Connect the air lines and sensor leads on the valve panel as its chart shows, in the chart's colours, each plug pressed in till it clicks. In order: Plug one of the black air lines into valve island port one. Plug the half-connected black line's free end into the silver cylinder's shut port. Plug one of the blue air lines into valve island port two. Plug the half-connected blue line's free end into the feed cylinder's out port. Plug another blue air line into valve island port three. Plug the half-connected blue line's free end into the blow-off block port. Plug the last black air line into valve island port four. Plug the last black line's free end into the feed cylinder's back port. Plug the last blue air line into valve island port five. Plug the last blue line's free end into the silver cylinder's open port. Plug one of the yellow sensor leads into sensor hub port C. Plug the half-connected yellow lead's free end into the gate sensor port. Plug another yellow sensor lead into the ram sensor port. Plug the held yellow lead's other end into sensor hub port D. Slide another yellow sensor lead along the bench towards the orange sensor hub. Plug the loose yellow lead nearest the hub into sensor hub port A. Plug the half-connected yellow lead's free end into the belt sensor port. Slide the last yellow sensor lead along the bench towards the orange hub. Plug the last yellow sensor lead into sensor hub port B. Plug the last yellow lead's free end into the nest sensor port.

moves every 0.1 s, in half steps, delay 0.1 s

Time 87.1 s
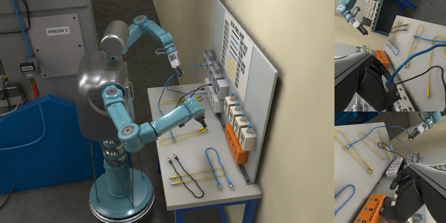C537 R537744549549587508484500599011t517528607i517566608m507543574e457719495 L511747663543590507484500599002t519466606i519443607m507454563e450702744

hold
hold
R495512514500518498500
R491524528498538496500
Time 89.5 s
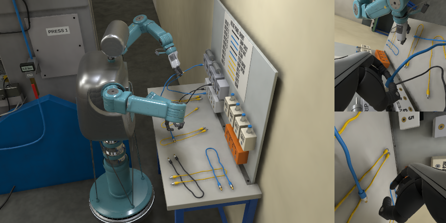C537 R502794589518580443596500529011t517528607i517566608m507543574e502728549 L511747663543590507484500599002t519466606i518443607m507454563e450701744

R494546498
hold
R500502500
hold
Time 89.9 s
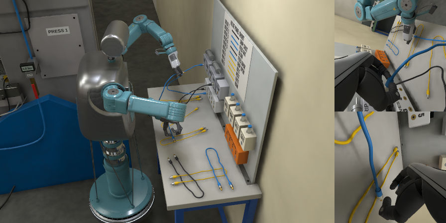C537 R500802589517580443596500528011t517528607i517566608m507543574e503731554 L511747663543590507484500599002t519466606i518443607m507454563e450701744

hold
R500510500508498502500
R500522500516494505500
R500532498514494505500
R500534498508496502500
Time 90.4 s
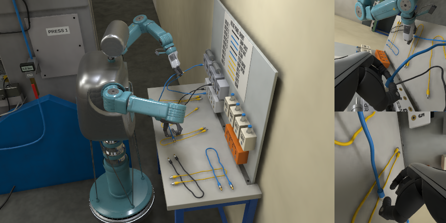C537 R500804589517583447595500530011t517528607i517566608m507543574e502732551 L511747663543590507484500599002t519466606i518443607m507454563e450701744

R500524500
hold
Lt500491496
Rt500503500i500497500
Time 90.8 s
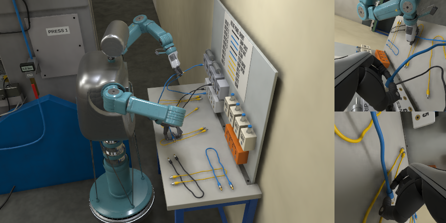C537 R500809589517585450595500532011t517528607i517566608m507543574e501734549 L511747663543590507484500599002t519466606i518443607m507454563e450701744

Rt500505500i500495500
hold
Ri500495500
Rt500502500i500495500
